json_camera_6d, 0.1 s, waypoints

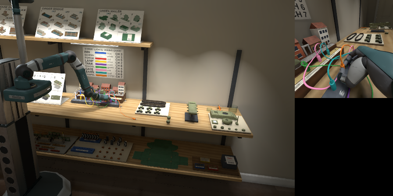R -393 24 2134, 1 38 92, 100 -2 -1, 2, tips 18 35 107, 19 57 108, 7 46 62. Base. Camera 822, 4 -94 -35
{"arm": {"position": [-0.393, 0.024, 2.134], "rotation": [-0.014, -0.924, 0.383, 1.000, -0.018, -0.007], "gripper": 0.002, "thumb": [0.018, 0.035, 0.107], "index": [0.019, 0.057, 0.108], "middle": [0.007, 0.046, 0.062]}, "base": [0.000, 0.000, 0.000]}

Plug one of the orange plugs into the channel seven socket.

{"arm": {"position": [-0.394, 0.028, 2.137], "rotation": [-0.008, -0.920, 0.392, 1.000, -0.011, -0.004], "gripper": 0.000, "thumb": [0.020, 0.055, 0.094], "index": [0.022, 0.040, 0.096], "middle": [0.007, 0.046, 0.062]}, "base": [0.000, 0.000, 0.000]}
